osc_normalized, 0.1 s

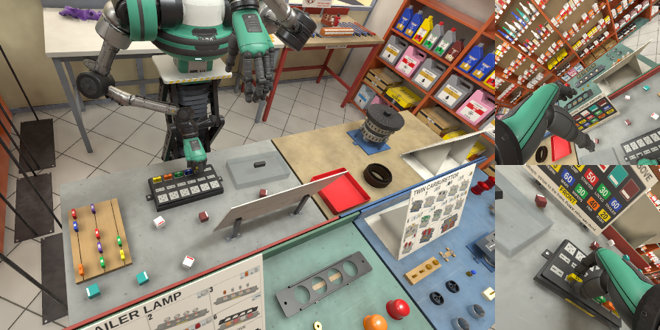R 318 -93 56, 4 -2 -100, 100 4 4, 3, tips 14 36 124, 20 54 125, 7 53 125, -11 43 56, -22 42 51. L 489 -85 555, 0 0 -100, -100 0 0, 96, tips 15 12 123, 21 -106 124, 4 -106 125, -13 -107 122, -28 -104 102. Base. Camera 940 -365 871, -52 43 -74, 45 87 19

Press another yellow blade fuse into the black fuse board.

[0.000, -0.001, -0.009, 0.000, 0.000, 0.000, 1.00, 0.000, 0.000, 0.000, -0.003, -0.009, -0.007, 0.000, 0.000, 0.000, 0.000, 0.000, 0.000, 0.000, 0.000, 0.000, 0.000, 0.000, 0.000, 0.000, 0.000, 0.000, -1.00, 0.000, 0.000, 0.000, 0.000, 0.000, 0.000, 0.000, 0.000, 0.000, 0.000, 0.000, 0.000, 0.000, 0.000, 0.000, 0.000, 0.000, 0.000]
